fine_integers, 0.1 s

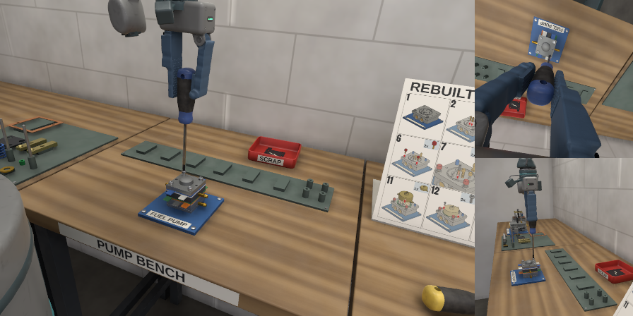R 442 -119 229, 0 1 -100, 3 100 1, 31. Base. Camera -52 -417 372, 85 30 -43, 36 -93 7
44167,-11939,22946,416,31371,230,3083,0,0,0

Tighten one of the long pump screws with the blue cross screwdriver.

44168,-11547,23268,405,31377,169,2252,-2,-7,0
